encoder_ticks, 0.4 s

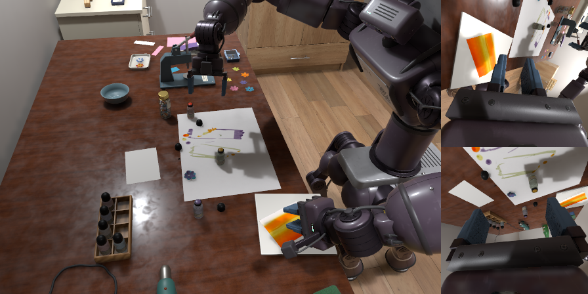R joints 131 63 -90 94 -70 60 -19, 778 -77 198, 9 38 -92, -96 27 2, 94. L joints 41 121 -34 109 -1 40 -19, 648 412 174, 35 -69 -63, 11 -64 76, 27. Torso joints 84. Camera 896 817 803, -13 -71 -69, -99 16 2
3533,2767,1023,3117,1250,2735,1831,94,2519,3429,1667,3283,2035,2502,1833,27,84

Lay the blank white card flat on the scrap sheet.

3534,2766,1023,3117,1248,2734,1836,94,2657,3303,1634,3228,2255,2306,1714,31,84
